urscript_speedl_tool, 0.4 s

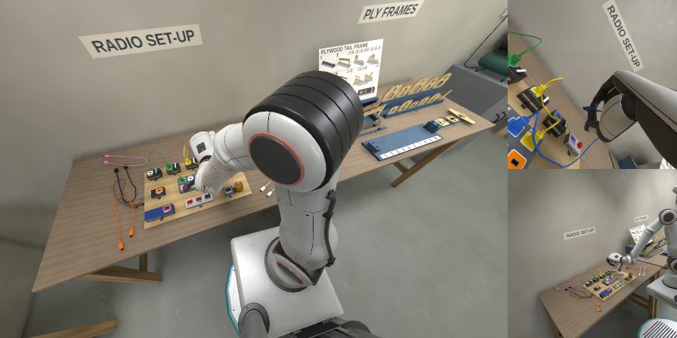R -209 581 544, 5 74 68, -48 -58 66, 0, tips 24 55 155, 26 78 156, 9 64 88, -14 62 79, -31 60 72. Base. Camera 714, 0 81 59, 100 0 0

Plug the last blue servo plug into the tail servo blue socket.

speedl(in_tool([0.015, 0.004, 0.007, 0.25, -0.70, -0.28]), a=5)
rq_move(255)
set_thumb([0.000, 0.000, 0.000])
set_index([0.000, 0.000, 0.000])
set_middle([0.000, 0.000, 0.000])
set_ring([0.000, 0.000, 0.000])
set_little([0.000, 0.000, 0.000])
set_base([0.000, 0.000, 0.000])
